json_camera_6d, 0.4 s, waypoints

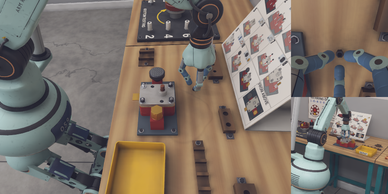R 162 -46 733, 6 69 72, 88 31 -37, 19, tips 0 -18 147, 15 8 146, -15 9 147. Base. Camera 1359, -7 -69 -72
{"arm": {"position": [0.162, -0.046, 0.733], "rotation": [0.478, -0.655, 0.585, 0.876, 0.307, -0.373], "gripper": 0.019, "thumb": [0.000, -0.018, 0.147], "index": [0.015, 0.008, 0.146], "middle": [-0.015, 0.009, 0.147]}, "base": [0.000, 0.000, 0.000]}

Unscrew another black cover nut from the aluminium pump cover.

{"arm": {"position": [0.156, -0.082, 0.694], "rotation": [0.825, -0.444, 0.351, 0.562, 0.571, -0.598], "gripper": 0.001, "thumb": [0.000, -0.007, 0.147], "index": [0.008, 0.005, 0.147], "middle": [-0.007, 0.004, 0.147]}, "base": [0.000, 0.000, 0.000]}
